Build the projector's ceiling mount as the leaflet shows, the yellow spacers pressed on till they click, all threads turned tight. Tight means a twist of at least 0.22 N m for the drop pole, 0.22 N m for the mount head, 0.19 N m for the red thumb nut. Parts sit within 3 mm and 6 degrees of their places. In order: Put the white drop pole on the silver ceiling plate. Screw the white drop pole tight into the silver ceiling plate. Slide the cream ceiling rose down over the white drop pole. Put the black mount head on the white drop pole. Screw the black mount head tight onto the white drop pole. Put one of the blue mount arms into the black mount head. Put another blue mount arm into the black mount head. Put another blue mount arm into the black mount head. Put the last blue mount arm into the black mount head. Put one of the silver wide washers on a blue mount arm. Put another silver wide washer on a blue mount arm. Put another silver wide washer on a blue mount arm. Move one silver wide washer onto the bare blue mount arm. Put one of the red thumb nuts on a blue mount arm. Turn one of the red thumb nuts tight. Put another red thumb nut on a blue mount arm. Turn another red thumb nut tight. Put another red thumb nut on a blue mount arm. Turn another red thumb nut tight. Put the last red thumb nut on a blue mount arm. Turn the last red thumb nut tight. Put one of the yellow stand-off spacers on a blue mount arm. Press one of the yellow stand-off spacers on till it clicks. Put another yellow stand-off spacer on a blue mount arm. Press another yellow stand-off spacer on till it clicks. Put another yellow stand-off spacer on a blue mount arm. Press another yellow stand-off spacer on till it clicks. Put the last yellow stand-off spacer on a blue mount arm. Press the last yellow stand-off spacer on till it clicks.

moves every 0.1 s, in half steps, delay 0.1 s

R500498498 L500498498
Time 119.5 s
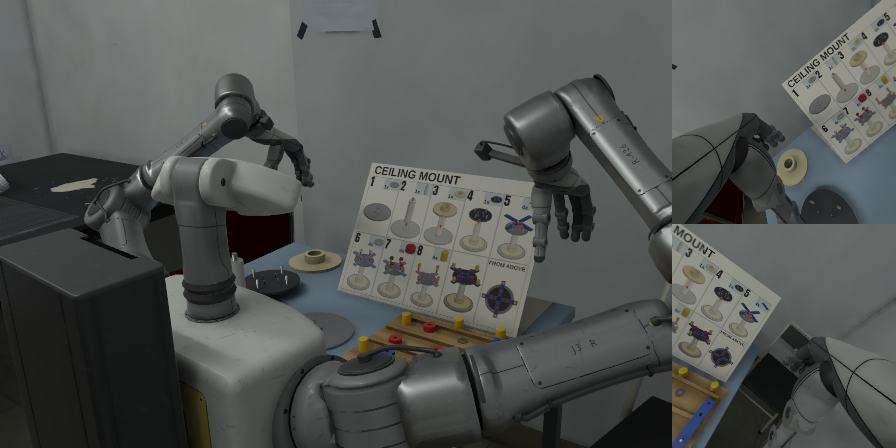C518 R584594503500600500568500573104t509490633i525612635m507613635r489613631e600584415 L470592600500600500432500427104t509510633i525388635m507387635r489387631e384597576

B498503500
B492511500
R496498498 B483522500
B475533499
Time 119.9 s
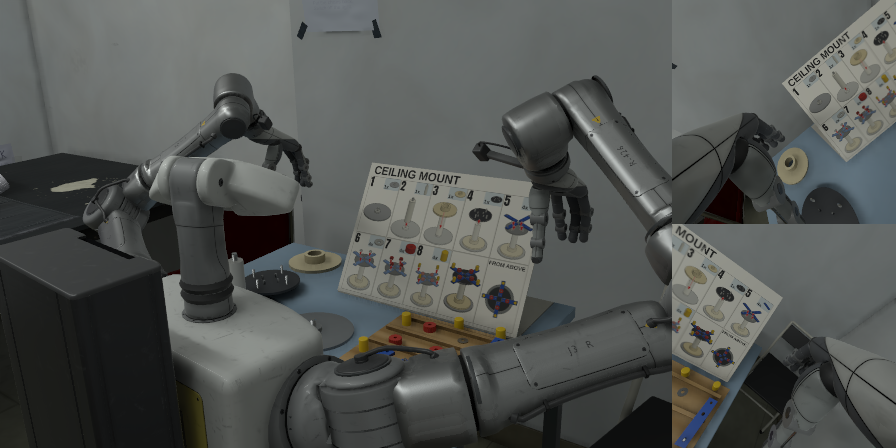C518 R580595504499600500568501574104t509490633i525612635m507613635r489613631e595584416 L466592600499600500432499427104t509510633i525388635m507387635r489387631e379597577

B468542499
L492500499 B464548500
B462551500
B462551499
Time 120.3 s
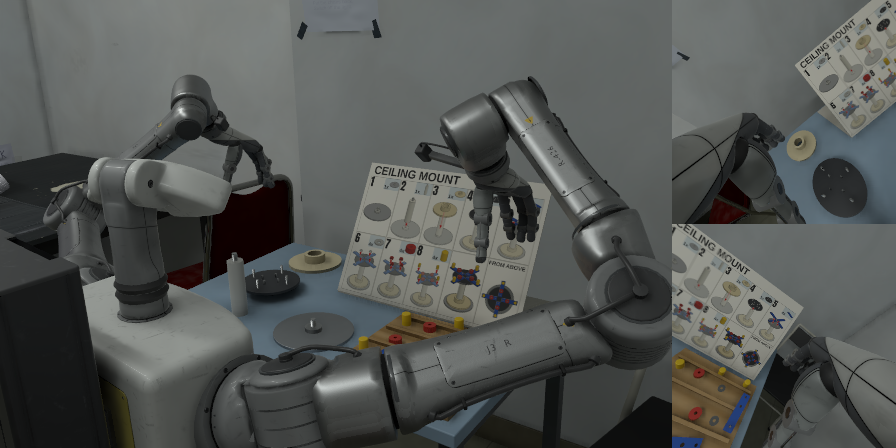C518 R558594506500600500568500573104t509490633i525612635m507613635r489613631e578584417 L445592602500600500432500427104t509510633i525388635m507387635r489387631e362597579

B464549499
B468543500
B473535500
B481525500
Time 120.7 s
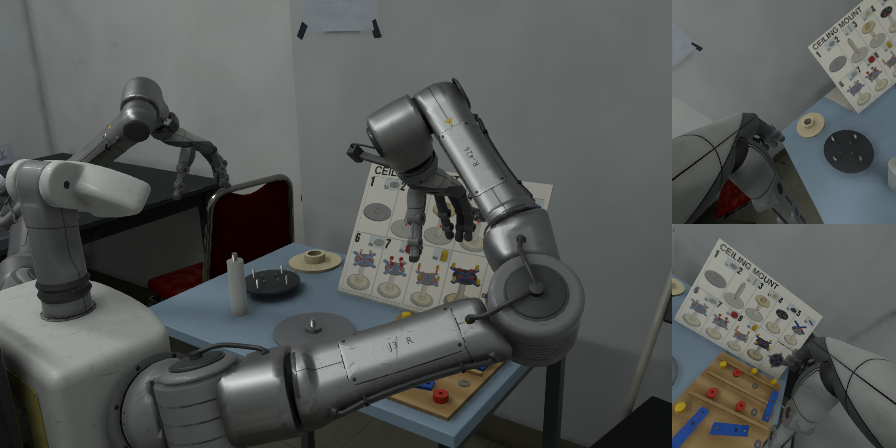C518 R534594508500600500568500573104t509490633i525612635m507613635r489613631e553584420 L420592605500600500432500427104t509510633i525388635m507387635r489387631e337597582

B489514500
hold
hold
hold
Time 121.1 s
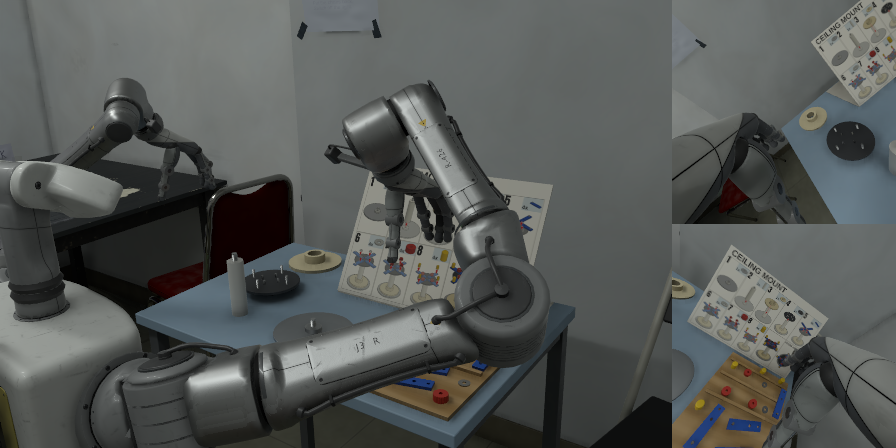C518 R528594509500600500568500573104t509490633i525612635m507613635r489613631e544584420 L415592605500600500432500427104t509510633i525388635m507387635r489387631e329597583

hold
hold
R498498498
Lr500509501
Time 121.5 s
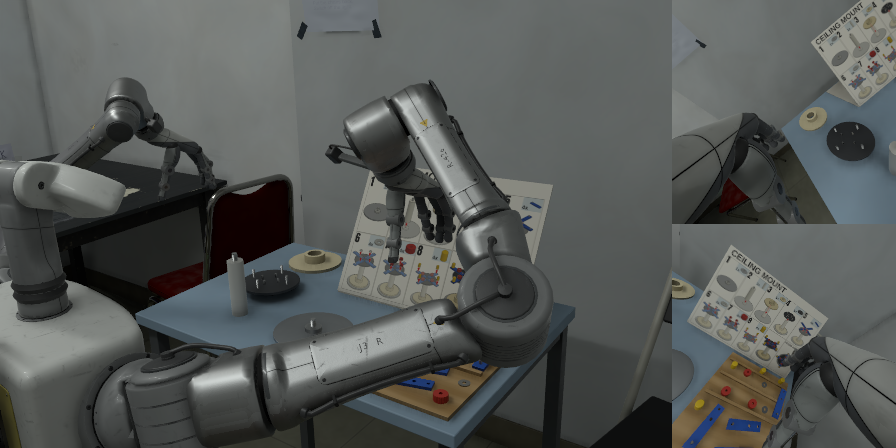C518 R528594509500600500568500573104t509490633i525612635m507613635r489613631e544584421 L415592605500600500432500427104t509510633i525388635m507387635r489387631e328597582

Lr499540495
Li501500500r500565467
Lr500553446
Lr502524454
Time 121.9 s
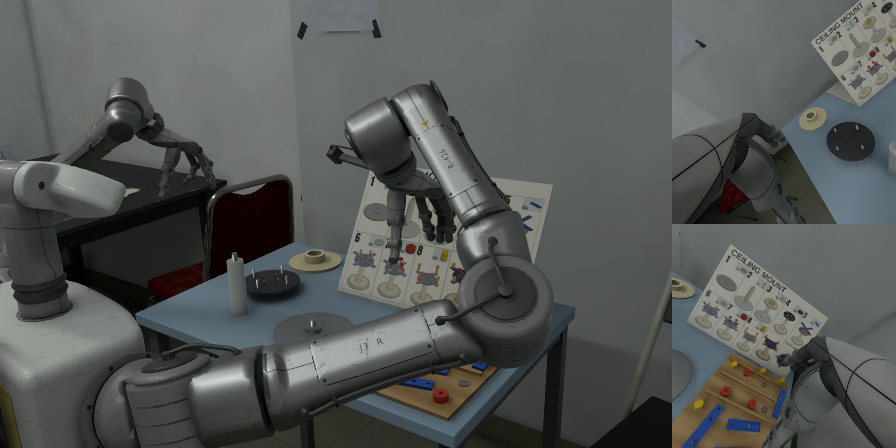C518 R528594509500600500568500573104t509490633i525612635m507613635r489613631e544584421 L415592605500600500432500427104t509510633i525388635m507387635r487446610e328597582

Lr501504477
Lr501501493
Lr500499495
R505498486 L500488496e502492500
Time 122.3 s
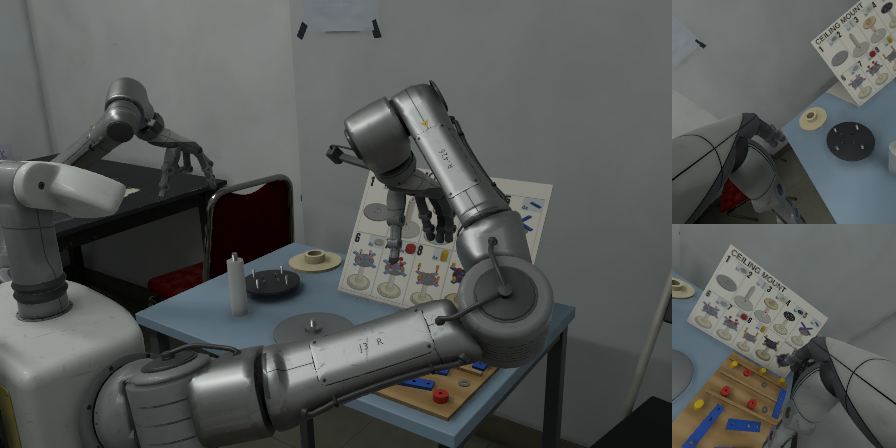C518 R528594509500600500568500573104t509490633i525612635m507613635r489613631e544584421 L415592605500600500432500427104t509510633i526388635m507387635r489457574e328597582

R513498467e498488458 L502472496e504472498
R523496444e496486429 L512460483500490500500t501495501i500504501m500503500e512456499
R529494426e495494417 L525460462502476500500t501491501i500508501m500507500e526448500
R533496419 L545476442502456500500t502489500i500510500m500510500e544438504
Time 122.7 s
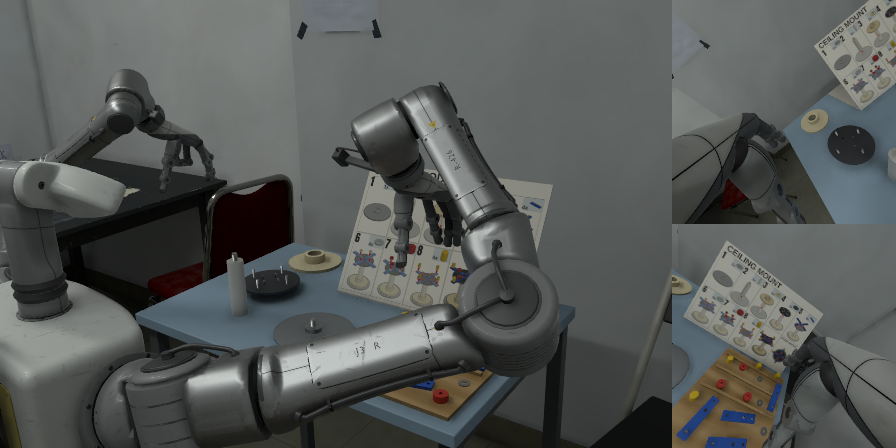C518 R532594501500600500568500573104t509490633i525612635m507613635r489613631e544582412 L416587603500600500436500424101t509507634i526391636m507389635r489456572e329592582

R535498419 L561498427500434500500t502490500i500510500m500510500e568432508
R535498423 L565518423500420500500t502491500i500509500m500510500e584424505
R530498428 L558536429500416500500t502491500i500510500m500510500e585412493
R528496430 L552550434500416498500t502490500i500510500m500511500e580394477
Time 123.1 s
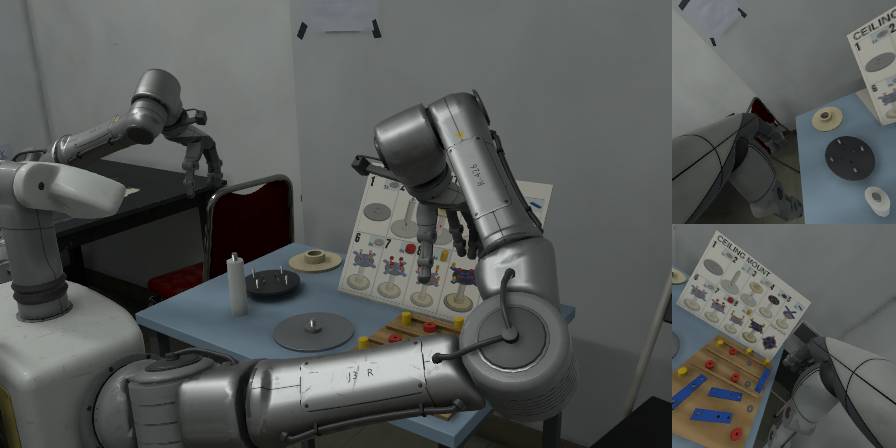C518 R539594485500600500568500573104t509490633i525612635m507613635r489613631e542583394 L428588589500600500478500402074t511494634i526404636m506403635r489456572e341578583

R529494426 L550564438500412498500t502490500i500510500m500511500e591388466
R531496426 L545574442500410500500t500494500i500502500m500503500r500500499e606400461
R528496436 L541576449500422500500t501477497i499511499m500511498r500500497e605426465
R520498454 L532570461500442500500t500501500i500503500m500502500r500501500e587450470
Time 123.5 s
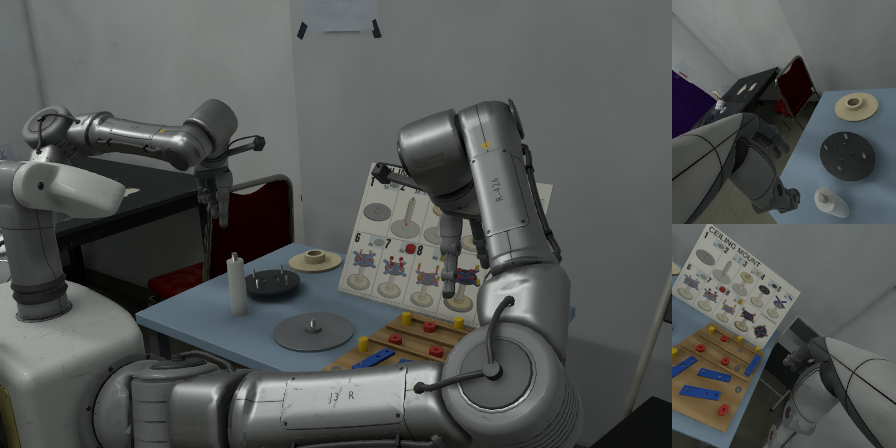C518 R545593470500600500568500573104t509490633i525612635m507613635r489613631e536582377 L439602577500600500539500408053t513482634i526414636m506413635r489456571e360556576

R506496476 L518558476500466500500t500498500i500504500m500503500e558468477
L505542488500484498500t498509501i500497500m500498501e529482485
L498522498e510494495
Li500498500
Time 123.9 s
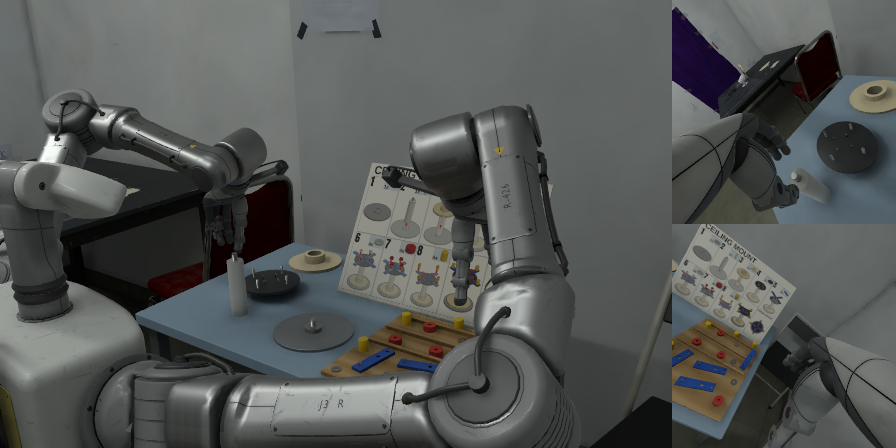C518 R547593466500600500568500573104t509490633i525612635m507613635r489613631e532581370 L442613572500600501558500419046t514480634i525418636m506417635r489457571e373548571

hold
hold
hold
hold
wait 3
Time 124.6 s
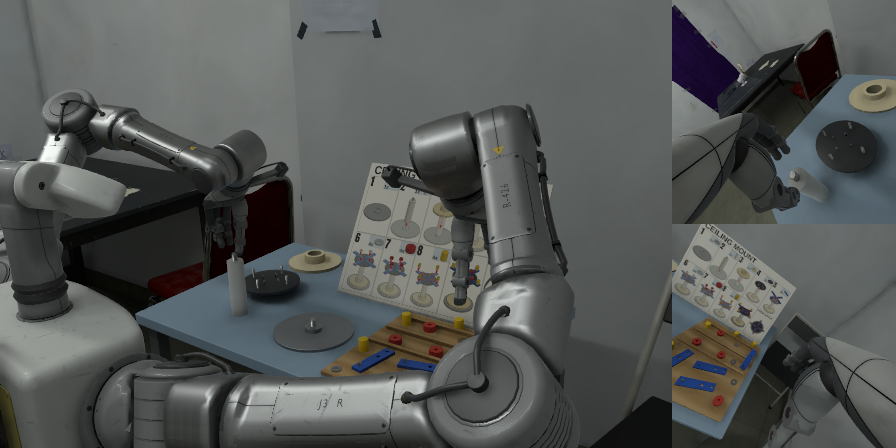C518 R547593466500600500568500573104t509490633i525612635m507613635r489613631e532581370 L443613572500600500558500418049t513482634i525416636m506417635r489457571e373548571

hold
R496496500 L496498500
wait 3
L496514496e508494495
L497528494e511486489
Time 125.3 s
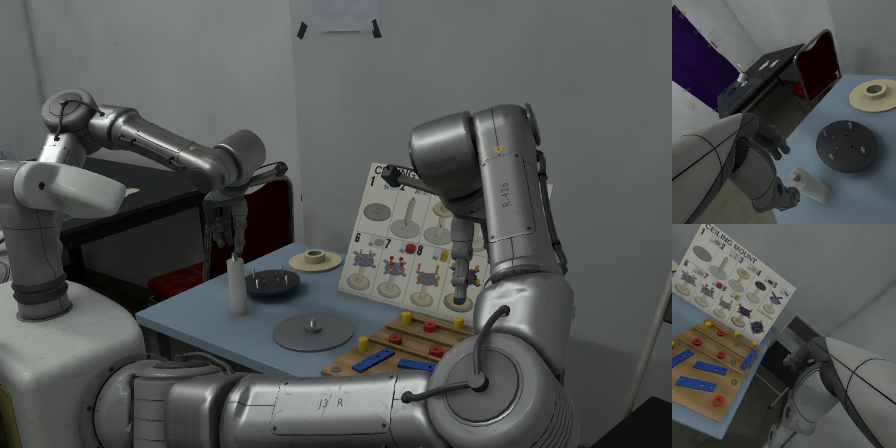C518 R547593466500600500568500573104t509490633i525612635m507613635r489613631e532581370 L442613572501600500558500419049t513482634i525416636m506417635r489457571e372548571

L499534494e513482485
L498532496e515484485
L496530500500500500500e515490489
L496528500e512496495
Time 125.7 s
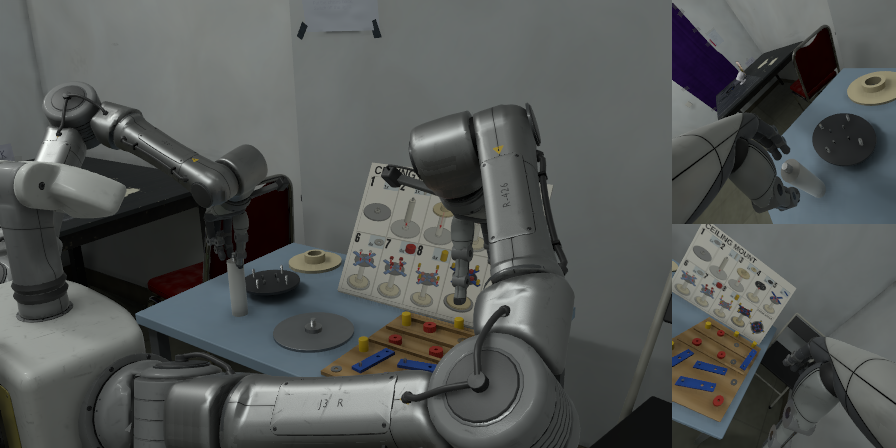C518 R547593466500600500568500573104t509490633i525612635m507613635r489613631e532581370 L443621571500600500558500419049t513482634i525416636m506417635r489457571e375544568

R496498500 L496522500e512496495
L498516500e511494493
hold
hold
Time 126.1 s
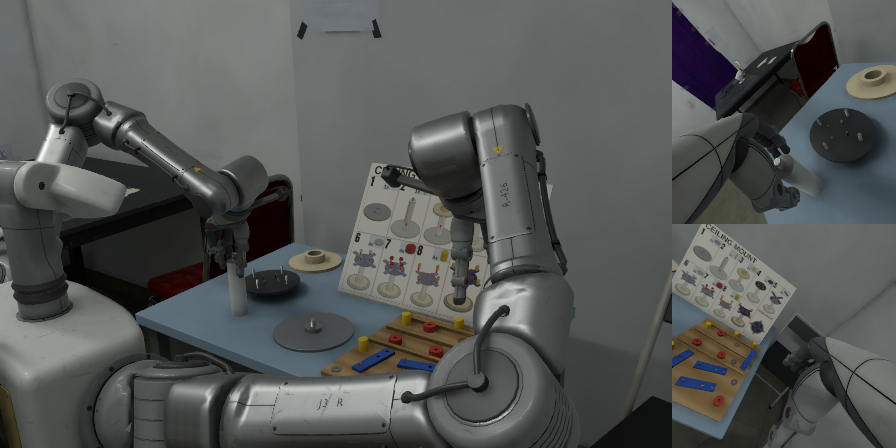C518 R547593466500600500568500573104t509490633i525612635m507613635r489613631e532581370 L442625571500600500558500418049t513482634i525416636m506417635r489457571e376543567

hold
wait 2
L496500500t501496500i500504500m500504500
L498502500t501494500i500505500m500505500
Li500506500m500505500
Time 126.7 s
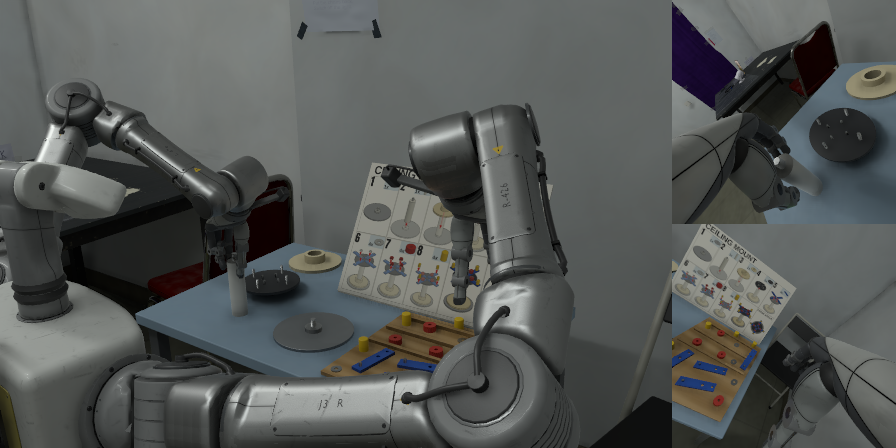C518 R547593466500600500568500573104t509490633i525612635m507613635r489613631e532581370 L442625571500600500558500418045t514480634i525419636m506419635r489457571e376543567

Lt501495500i500506500m500505500
Lt501496500i500506500m500505500
Lt501496500i500506500m500505500
Lt501496500i500506500m500505500
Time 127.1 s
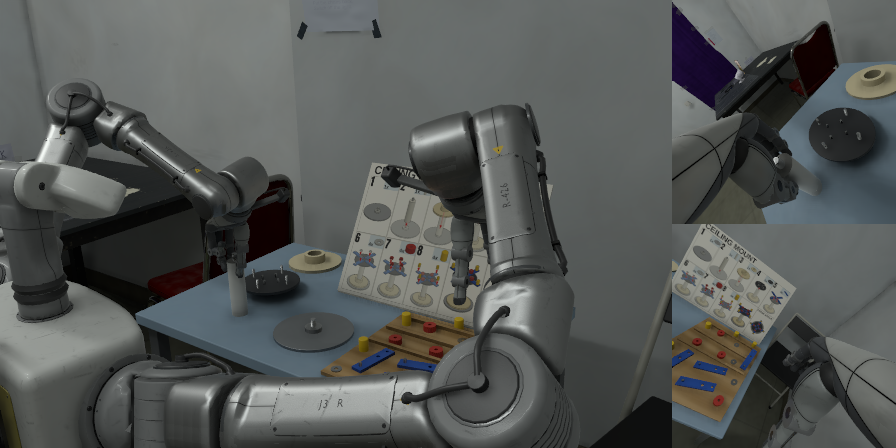C518 R547593466500600500568500573104t509490633i525612635m507613635r489613631e532581370 L443626571500600500558500418032t514474634i525426636m506426635r489457571e377543567

Lt500501500i500501500m500505500
Lt500501500m500505500
Lm500505500
Lt501487497i499508498m500503498r500499499
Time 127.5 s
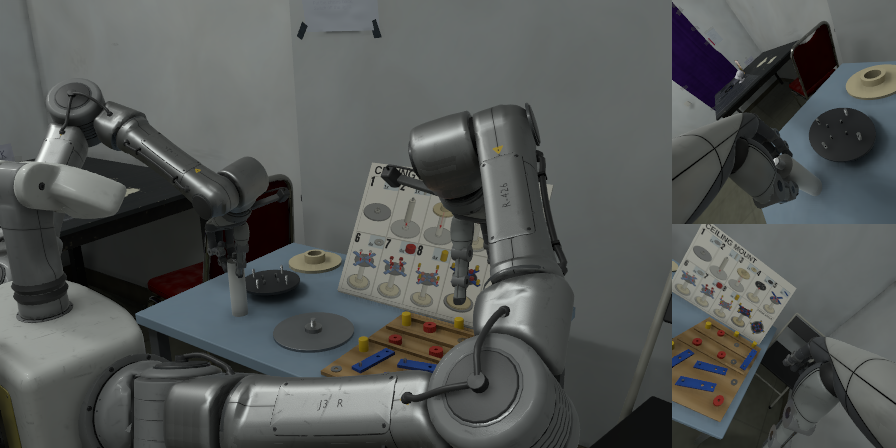C518 R547593466500600500568500573104t509490633i525612635m507613635r489613631e532581370 L443626571500600500558500418030t514475635i526428636m506431636r489457571e377543567

Lt502478494i499512497m500506496r500500497
Lt502480495i499510498m500506497r500500497
Lt502479495i499511497m500508497r500500497
Lt502479495i498512497r500500497
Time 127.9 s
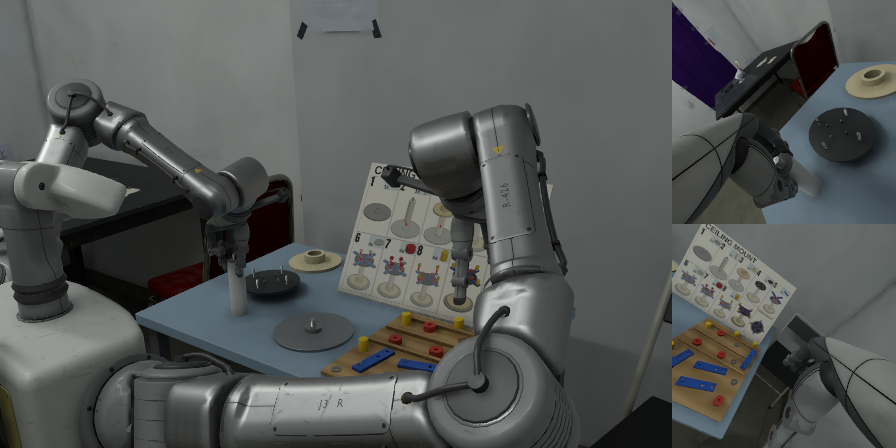C518 R547593466500600500568500573104t509490633i525612635m507613635r489613631e532581370 L443626571500600500558500418026t515472634i526429636m507431635r489457568e377543567

Lt502479494i498513496m500509496r500500497
L496496500t502478494r500499497
L498482500t502478493m499510496r500499497
L502466496500498500500t502477493i498514496r500499497
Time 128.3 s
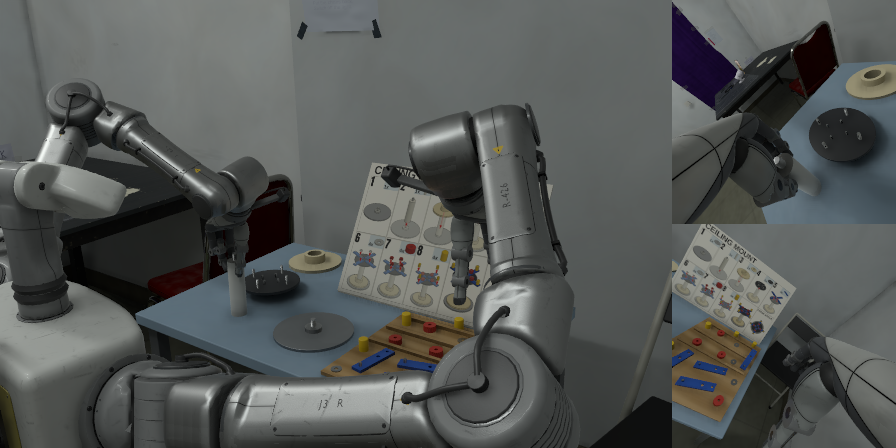C518 R547593466500600500568500573104t509490633i525612635m507613635r489613631e532581370 L442625571500600500558500418026t515472634i526429636m507431635r489456564e377543567

L522458484500494500500t502474492i497515495m499511496r500499497e524474474
L541460471500490500500t503473491i497516495m500512495e554460455
L562470459500482500500t503472491r500499499e582454435
L572480452500476500500t503472490r500498499e599460424
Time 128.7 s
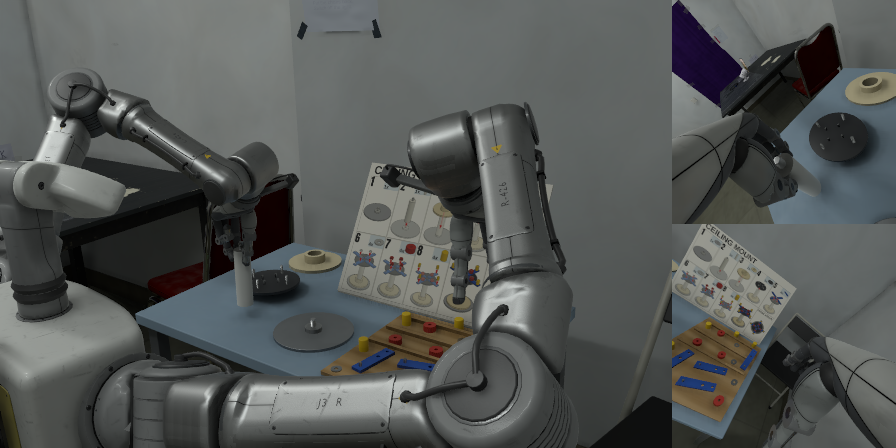C518 R547593466500600500568500573104t509490633i525612635m507613635r489613631e532581370 L448618567500600500562500422025t515472634i526429636m506432635r489455561e381538561

L579484451500472500500t503472490e608466413
L579486451500472500500t503472490e604480419
L577486449500472498500t503472491e602492417
L575488450500472498500t502473491e595506428
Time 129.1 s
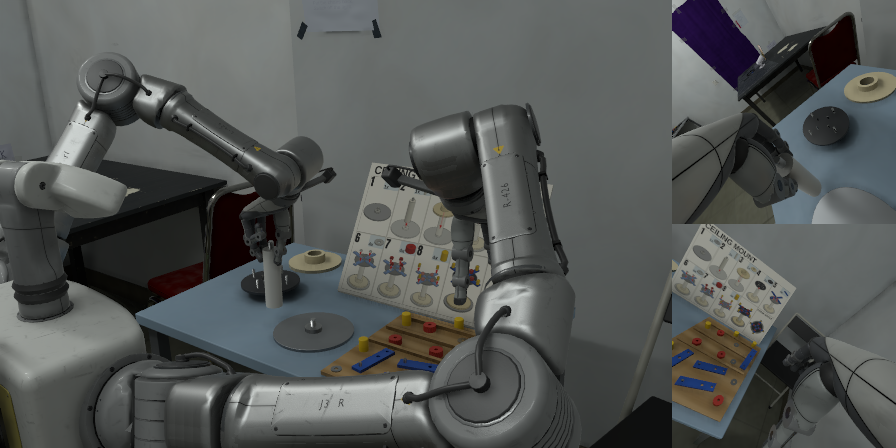C518 R547593466500600500568500573104t509490633i525612635m507613635r489613631e532581370 L465615557499600500577500436025t515471634i526429636m507431635r489453560e401530544

L572490452500476498500t502472490e585520443
L564494457500482500500t502472490e575524450
L545504470500488500500t502472490e558518457
L524510482t502472491i498517494e537512467
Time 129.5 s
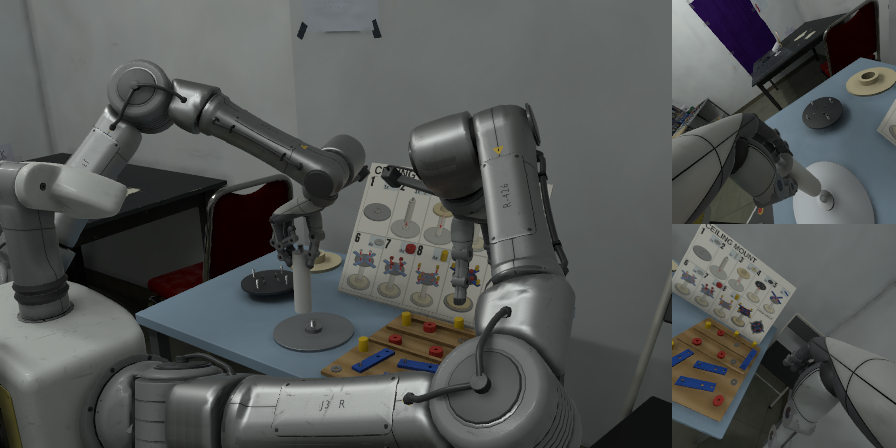C518 R547593466500600500568500573104t509490633i525612635m507613635r489613631e532581370 L480614547499600500586501449025t515471634i526429636m507432635r489453560e418533531

L507510493t502473491e519508486
Lt502473491e508506497
L498498502500500498500t502472491
Lt503472491
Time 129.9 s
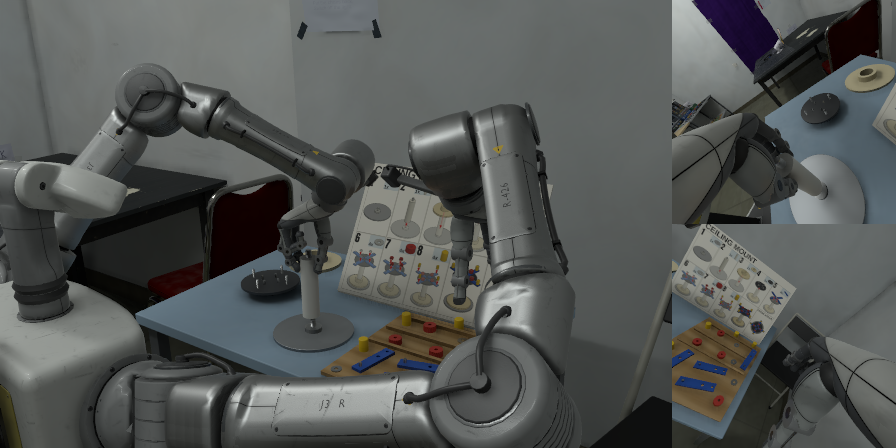C518 R547593466500600500568500573104t509490633i525612635m507613635r489613631e532581370 L482616546500600500587500450025t515472634i527429636m507432635r489453560e423534527

Lt503472491
L496496500t503472491
Lt503472491
Lt503472491
Lt503472491
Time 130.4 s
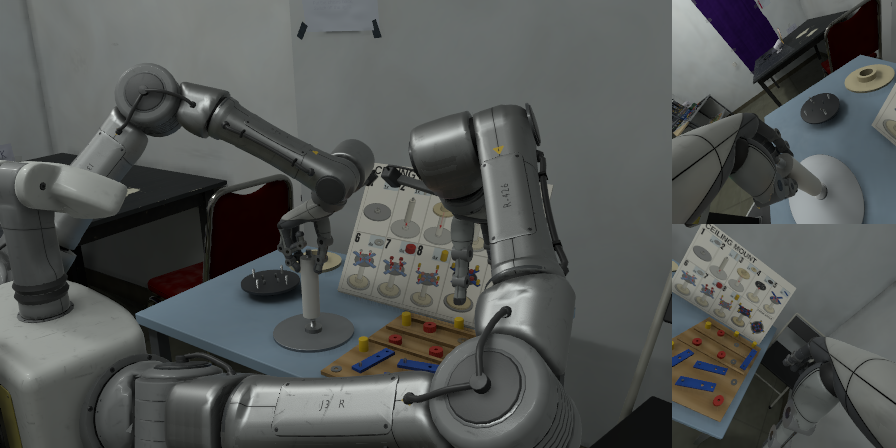C518 R547593466500600500568500573104t509490633i525612635m507613635r489613631e532581370 L482616546500600500587500450025t515472634i527430636m507432635r489453560e423534527

Lt503472491
Lt503472491
Lt503472491m499511496
Lt503472491
L496500500t503472491
L496502498t503472490
L498504498502500498500t503472490
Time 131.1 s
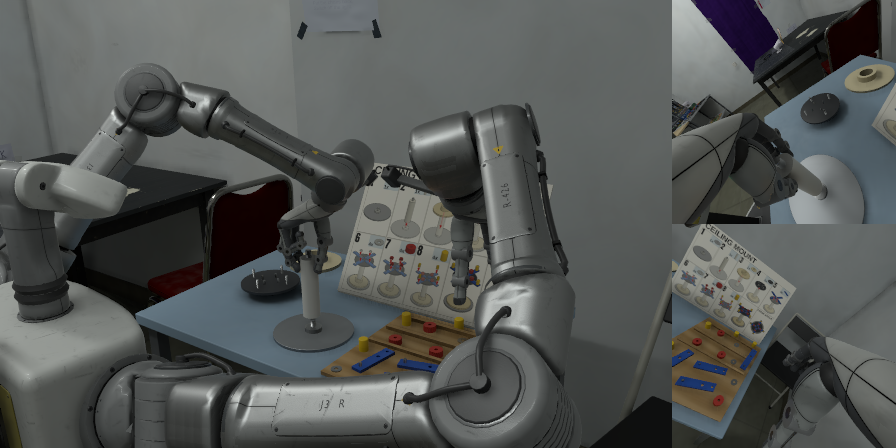C518 R547593466500600500568500573104t509490633i525612635m507613635r489613631e532581370 L482616546500600500587500450025t515472634i527430636m506432635r489453560e423534527

L498504496t503472490
L496506498t503472490
L496506500t503472491i496517494m500511495
L496508500t503472491
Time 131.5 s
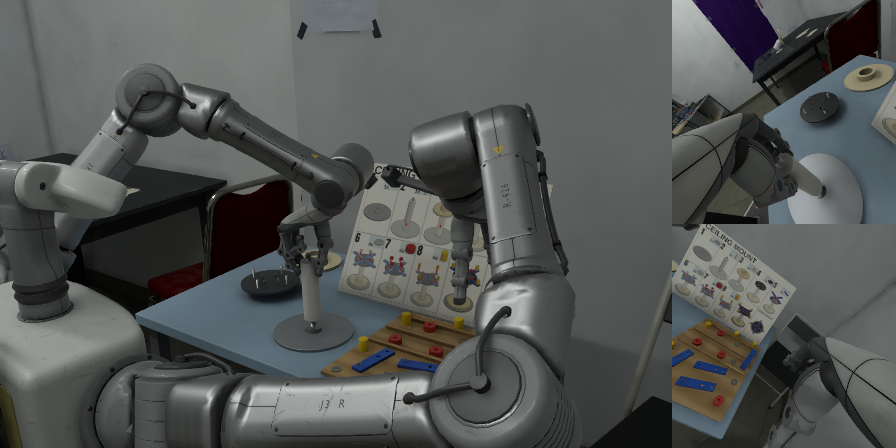C518 R547593466500600500568500573104t509490633i525612635m507613635r489613631e532581370 L482618545501600501587500450025t515471634i527429636m506432635r489453560e423534526

L498508500t503472491
L498508500t503472491
L496506500t503472491
L496502500t503472491
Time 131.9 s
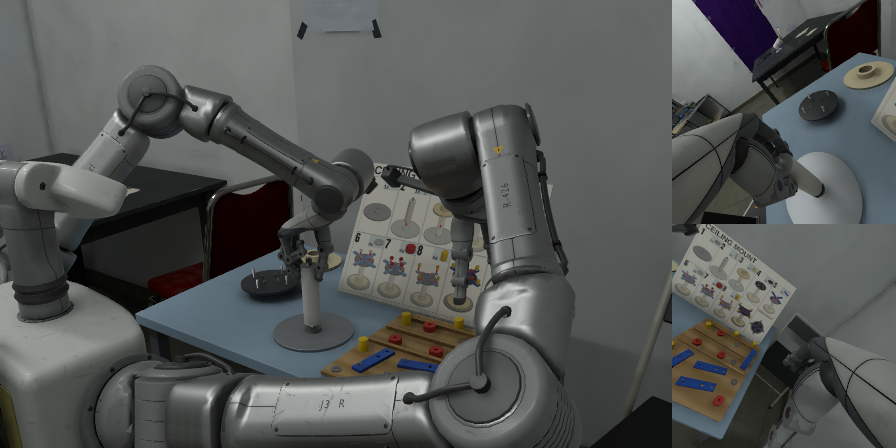C518 R547593466500600500568500573104t509490633i525612635m507613635r489613631e532581370 L482620545501600501587500450025t515472634i525429636m506432635r489453560e424535527

L496496500t503472491m500510496
Lt503472491
Lt503472491
Lt503472491
Lt503472491
Lt503472491
Lt503472491
L496498500500518498500t503472491
L496500500500546498500t503472491
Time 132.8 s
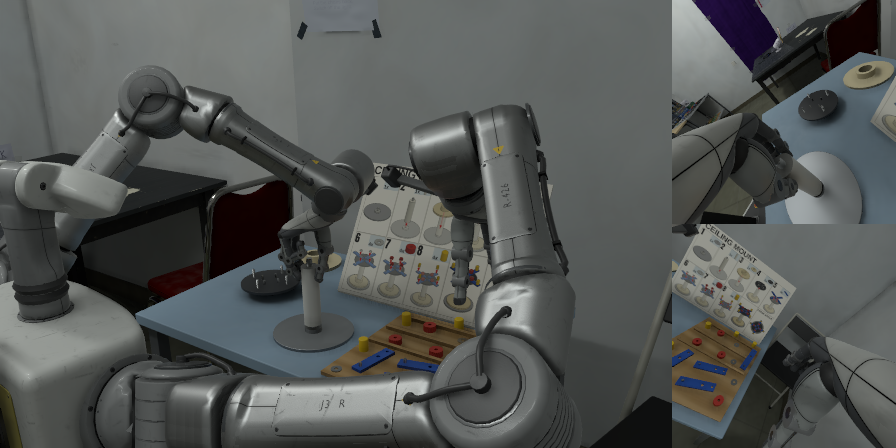C518 R547593466500600500568500573104t509490633i525612635m507613635r489613631e532581370 L482620545501600501587500450025t515472634i525429635m506432635r489453560e424535527

L496502502500578500500t503472491
L496502502500600500500t503472491
L496502502500610500500t502472491e430474540
L496502502500614500500t502472491
